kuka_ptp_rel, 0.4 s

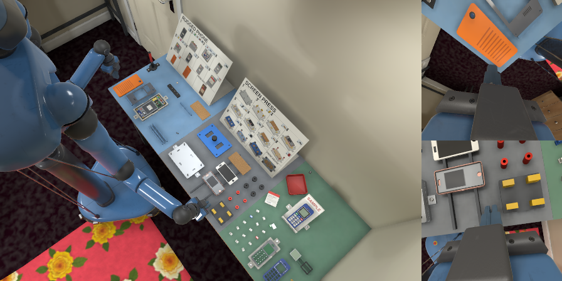R joints 74 4 89 34 -83 -75, 337 -582 24, 56 0 -83, 1 -100 0, 4. L joints 13 -12 126 0 -112 -72, 365 274 93, 0 0 -100, -86 -51 0, 0. Torso joints 748. Base. Camera 185 -805 1407, 25 32 -92, 79 -61 0

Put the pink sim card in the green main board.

R: PTP_REL {A1 0.95, A2 0.94, A3 -1.89, A4 2.19, A5 0.76, A6 -1.03}
R: GRIP(7.0)
L: PTP_REL {A1 0.09, A2 0.00, A3 -0.01, A4 0.03, A5 0.02, A6 -0.08}
